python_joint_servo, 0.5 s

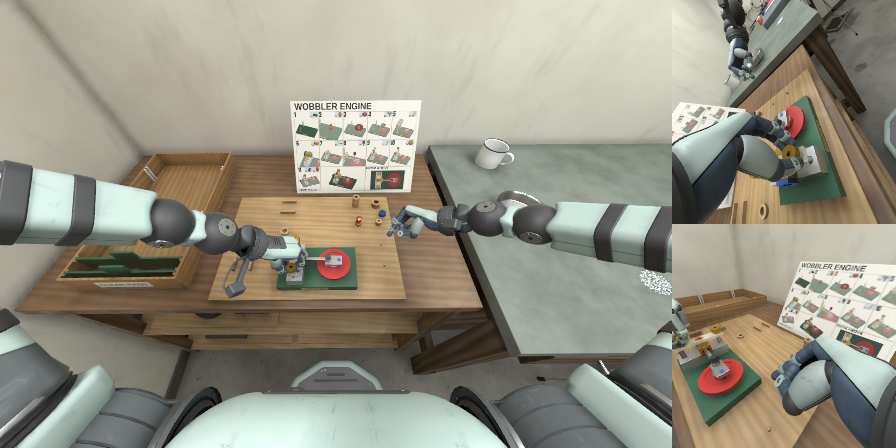R joints 141 53 14 120 -8 -16 -29, 443 -139 140, -25 68 -69, 94 35 0, 0, tips 18 37 68, 14 41 105, 5 37 62, -9 34 56. L joints 151 29 16 137 -1 -4 -69, 363 104 115, -1 0 -100, -39 92 1, 16, tips 14 -25 104, 20 -52 106, 5 -55 105, -8 -34 55. Torso joints 751. Base. Head 0 53. Camera 127 -2 596, 60 0 -80, 0 -100 0
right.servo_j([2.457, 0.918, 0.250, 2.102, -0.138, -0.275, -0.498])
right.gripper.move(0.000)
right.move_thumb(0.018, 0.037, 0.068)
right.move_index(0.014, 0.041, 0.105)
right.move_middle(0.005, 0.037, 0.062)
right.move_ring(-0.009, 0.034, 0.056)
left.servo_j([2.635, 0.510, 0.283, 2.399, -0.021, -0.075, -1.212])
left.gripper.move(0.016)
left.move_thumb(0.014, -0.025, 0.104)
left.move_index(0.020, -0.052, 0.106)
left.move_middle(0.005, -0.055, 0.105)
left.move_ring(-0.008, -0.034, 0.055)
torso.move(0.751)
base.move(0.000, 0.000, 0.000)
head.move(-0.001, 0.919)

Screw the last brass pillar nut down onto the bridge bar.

right.servo_j([2.458, 0.918, 0.249, 2.104, -0.137, -0.275, -0.499])
right.move_thumb(0.018, 0.037, 0.067)
right.move_middle(0.005, 0.036, 0.063)
right.move_ring(-0.009, 0.034, 0.055)
left.servo_j([2.455, 0.301, 0.318, 1.994, -0.160, -0.885, -2.004])
left.gripper.move(0.000)
left.move_thumb(0.013, -0.037, 0.100)
left.move_index(0.019, -0.045, 0.103)
left.move_middle(0.005, -0.048, 0.103)
left.move_ring(-0.008, -0.034, 0.051)
